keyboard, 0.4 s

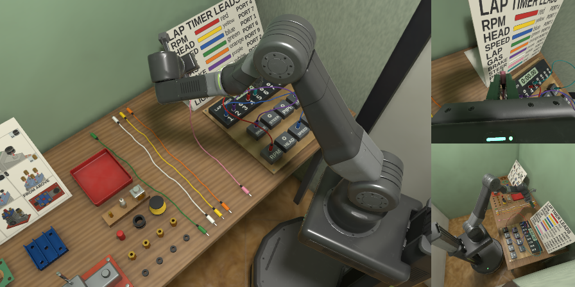R -79 817 832, 21 71 67, 89 -42 16, 11. Base. Camera 1042, 1 83 56, 100 -1 0

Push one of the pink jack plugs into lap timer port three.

> d78 f7 w4 k31 e9 l2 x11
